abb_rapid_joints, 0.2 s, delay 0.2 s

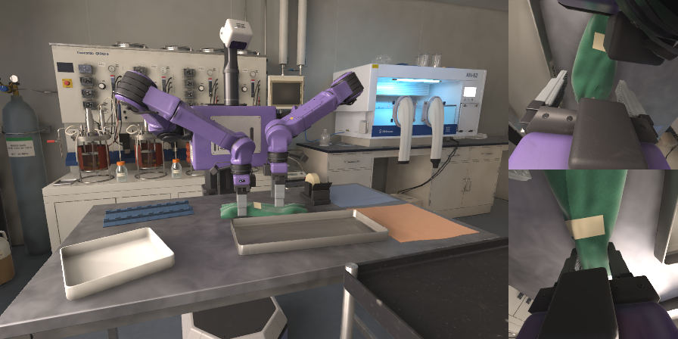R joints 116 21 59 125 -61 -70 35, 332 -33 18, 0 0 -100, 98 -19 0, 51. L joints 125 30 55 125 -52 -72 -2, 368 79 56, 0 0 -100, -97 23 0, 93. Torso joints 715. Base. Camera 1182 -243 330, -94 28 -20, 29 96 0
T_ROB_R: MoveAbsJ [116.1,21.2,59.3,125.5,-61.1,-70.3,35.4], vmax, fine, tool0;
T_ROB_R: g_MoveTo 50.6;
T_ROB_L: MoveAbsJ [125.3,29.8,54.7,125.3,-52.0,-71.7,-2.4], vmax, fine, tool0;
T_ROB_L: g_MoveTo 92.9;
Set_torso [714.9];
Set_base [0.0,0.0,0.0];

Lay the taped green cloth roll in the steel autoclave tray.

T_ROB_R: g_MoveTo 50.0;
T_ROB_L: MoveAbsJ [124.7,29.4,53.8,126.3,-54.1,-70.2,-1.1], vmax, fine, tool0;
